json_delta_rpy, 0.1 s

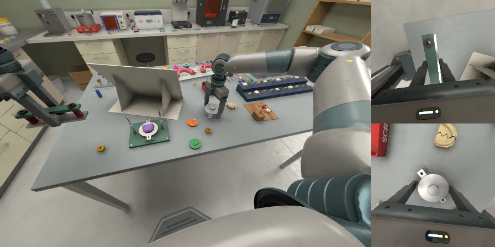R 593 -339 22, 0 0 -100, -99 -15 0, 110. L 550 296 200, 0 0 -100, 100 -8 0, 40. Camera 132 -25 501, 64 -21 -74, -31 -95 0

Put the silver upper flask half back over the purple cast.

{"left": {"grip": 0.24}}
